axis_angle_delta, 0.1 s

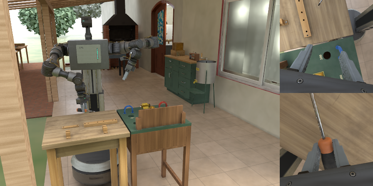R 406 -44 67, -2 10 -99, 83 -56 -7, 26. L 468 300 349, -11 -42 -90, -96 26 -1, 56. Base. Camera 2307 184 747, -95 12 -28, 13 99 -1

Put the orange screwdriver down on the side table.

right position: -0.4 -0.8 -2.3; rotation: -0.29 0.14 -0.94 15.6; gripper: 0.0
left position: 0.0 0.0 0.0
base: 0.0 0.0 0.0
